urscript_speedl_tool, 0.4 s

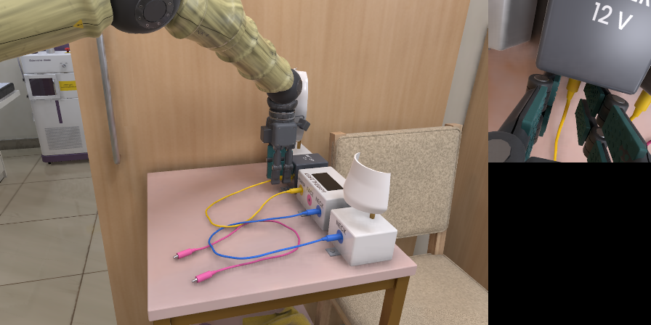R 92 405 876, -1 100 0, 23 0 -97, 27. Base. Camera 1253, 0 39 92, 100 -1 0

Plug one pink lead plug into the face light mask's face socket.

speedl(in_tool([-0.034, 0.000, -0.024, 0.00, 0.00, -0.01]), a=5)
rq_move(163)
set_base([0.000, 0.000, 0.000])
